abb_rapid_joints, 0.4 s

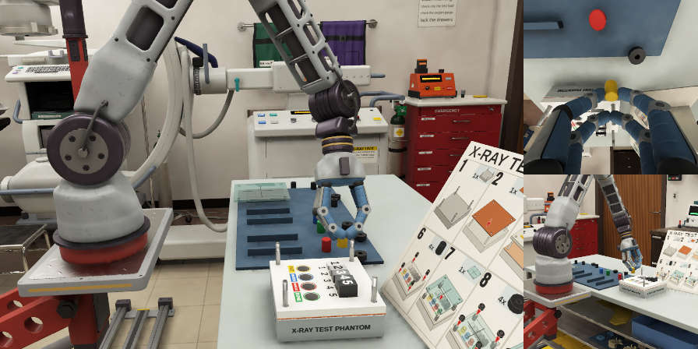R joints -6 27 122 -37 40 37, 730 -50 90, 0 -39 -92, 100 -1 0, 14, tips 18 -14 147, 18 17 147, -18 5 143, -18 -7 144. Torso joints 425. Base. Camera 540 -774 405, 5 96 -26, 100 -6 -3
MoveAbsJ [-6.0,27.3,121.7,-37.1,39.9,37.4], vmax, fine, tool0;
g_MoveTo 14.4;
Set_thumb [18.3,-13.8,146.9];
Set_index [18.4,16.7,147.0];
Set_middle [-18.4,4.6,143.5];
Set_ring [-18.4,-6.9,143.9];
Set_torso [425.0];
Set_base [0.0,0.0,0.0];

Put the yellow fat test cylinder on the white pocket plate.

MoveAbsJ [0.6,19.2,129.2,-35.6,35.3,25.6], vmax, fine, tool0;
g_MoveTo 0.0;
Set_thumb [18.3,-1.2,141.8];
Set_index [18.4,-2.7,139.1];
Set_middle [-18.4,-3.9,139.3];
Set_ring [-18.4,2.4,139.4];
Set_base [0.0,-0.2,0.0];
